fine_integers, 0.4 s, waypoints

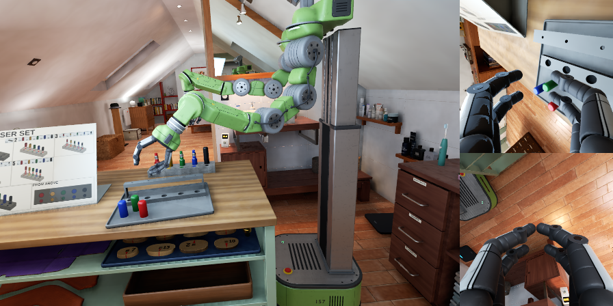R 646 -198 175, -1 -11 -99, 94 -33 3, 0, tips 18 -8 146, 18 8 147, -18 20 147, -18 -20 147. L 646 510 135, 65 24 -72, -67 -27 -69, 40, tips 18 28 147, 18 -28 147, -18 -28 147, -18 28 147. Base. Camera 284 1288 369, 10 -96 -25, -99 -9 -7
64568,-19783,17528,24986,17608,-1021,15,1842,-805,14626,1842,810,14658,-1842,1971,14696,-1842,-1973,14679,64633,51000,13515,-20272,13900,-5756,4008,1839,2796,14685,1842,-2812,14654,-1842,-2820,14666,-1842,2792,14687,0,0,0

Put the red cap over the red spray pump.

64569,-19766,17533,24986,17609,-1025,11,1842,-793,14622,1842,803,14661,-1842,2015,14753,-1842,-1988,14673,64215,55265,12789,-24163,8705,-8991,4019,1839,2869,14640,1842,-2885,14647,-1842,-2830,14660,-1842,2860,14690,7,-18,0
